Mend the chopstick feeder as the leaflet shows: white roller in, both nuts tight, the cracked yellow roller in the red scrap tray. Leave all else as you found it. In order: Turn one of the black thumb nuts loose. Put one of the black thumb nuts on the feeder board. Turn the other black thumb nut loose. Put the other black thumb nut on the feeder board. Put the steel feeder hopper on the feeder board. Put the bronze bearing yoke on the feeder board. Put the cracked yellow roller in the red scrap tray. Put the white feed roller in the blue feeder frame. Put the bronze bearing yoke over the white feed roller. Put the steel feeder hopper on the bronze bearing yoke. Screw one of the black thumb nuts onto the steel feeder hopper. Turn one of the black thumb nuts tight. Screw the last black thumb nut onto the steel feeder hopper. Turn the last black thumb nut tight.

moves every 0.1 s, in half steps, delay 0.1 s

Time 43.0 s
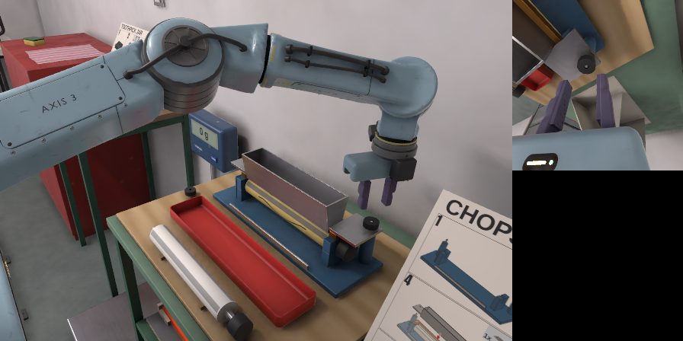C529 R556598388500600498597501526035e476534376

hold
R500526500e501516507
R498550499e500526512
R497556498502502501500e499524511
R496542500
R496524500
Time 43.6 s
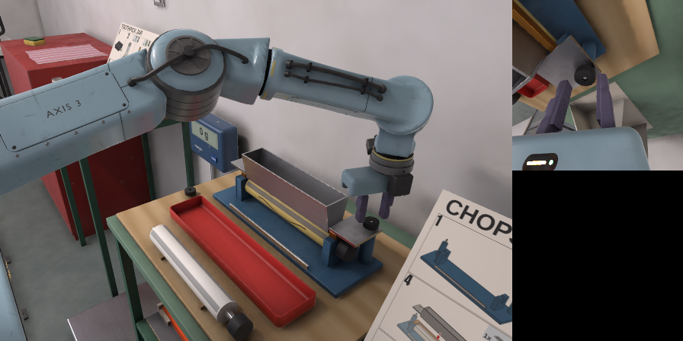C529 R556606388500600499597501525035e476538378

hold
R500500500
hold
R500500500500498500465
R497500501498496499500
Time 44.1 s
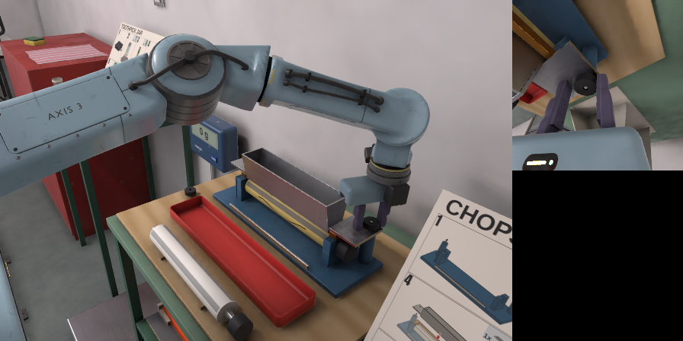C529 R555609388500600499597501525035e476539379

R496500503498486499500
R496500507500450500500
R495500509500414500500
R492500509500396500500
R491500509500392500500
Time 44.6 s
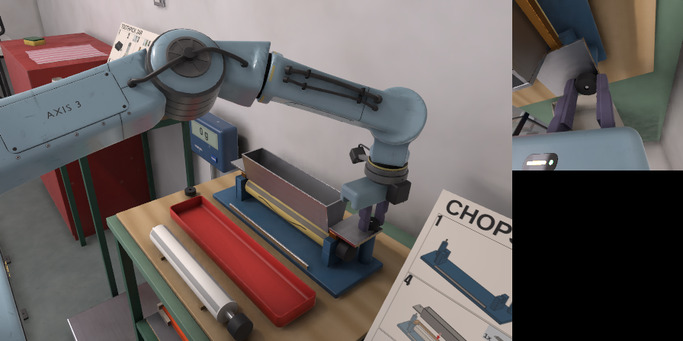C529 R555609389500600498582501557025e476537378

R489500508500392500500
R488500505500392500500
R487500502500392500500
R487500499500392500500
R488500498500394500500e500478488
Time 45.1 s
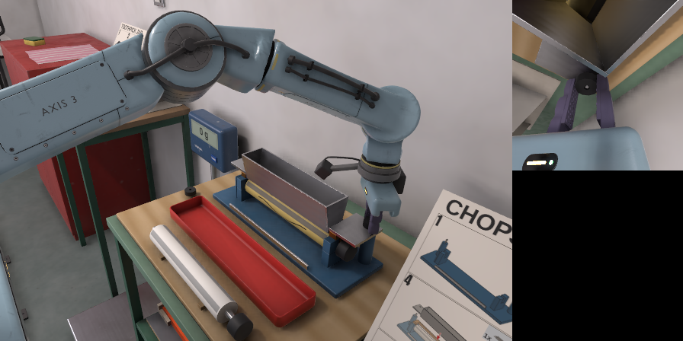C529 R552609390500600499494501600025e476530374

R489500496500394500500
R491500492500392500500
R491500491500392500500
R494500490500392500500
R496500491500400500500
